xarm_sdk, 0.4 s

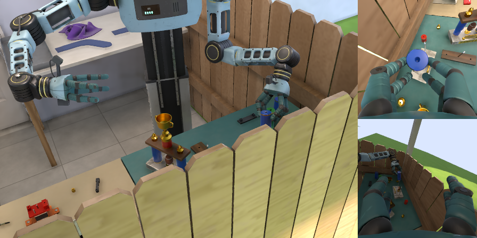R 542 -227 497, 16 98 -7, 93 -13 35, 112, tips 19 -66 131, 19 66 131, -19 66 131, -19 -66 131. L 475 315 242, 53 -44 -72, -75 -64 -17, 33, tips 18 24 131, 19 -25 131, -19 -18 130, -19 18 130. Base. Camera 1414 -75 1035, -78 6 -62, 14 99 -8
right.set_servo_cartesian([541.9, -226.9, 496.9, 101.3, -69.2, 160.2])
right.set_gripper_position(850)
right.move_thumb(18.6, -65.8, 131.2)
right.move_index(18.6, 65.7, 131.2)
right.move_middle(-18.6, 65.7, 131.2)
right.move_ring(-18.6, -65.7, 131.2)
left.set_servo_cartesian([474.8, 314.7, 242.2, -167.1, -42.1, -58.2])
left.set_gripper_position(252)
left.move_thumb(18.5, 24.4, 131.1)
left.move_index(18.6, -24.9, 131.3)
left.move_middle(-18.6, -18.1, 130.2)
left.move_ring(-18.6, 18.1, 130.0)
base.move(0.0, 0.0, 0.0)

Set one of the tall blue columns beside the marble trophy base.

right.set_servo_cartesian([541.9, -226.2, 497.0, 101.2, -69.2, 160.3])
left.set_servo_cartesian([493.3, 337.8, 236.6, -180.3, -45.0, -40.7])
left.set_gripper_position(138)
left.move_thumb(18.4, 18.4, 130.1)
left.move_index(18.6, -13.7, 128.2)
left.move_middle(-18.6, -14.7, 128.8)
left.move_ring(-18.6, 14.7, 128.7)
base.move(-0.1, 0.1, 0.0)
